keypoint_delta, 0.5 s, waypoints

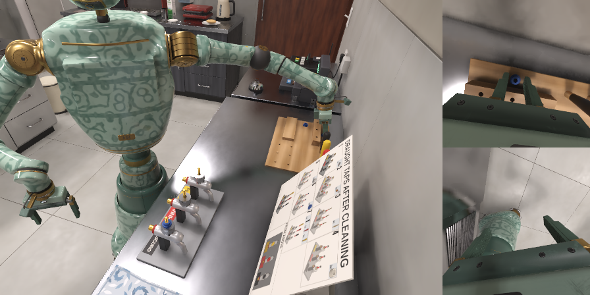R -538 738 547, 0 100 0, -97 0 -24, 110. L 475 631 939, 24 97 -8, -31 0 -95, 31. Base. Camera 1561, 1 61 79, 100 -2 0

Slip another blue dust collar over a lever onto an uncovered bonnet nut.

R500500501 L499502501508500517496500479 B500500500
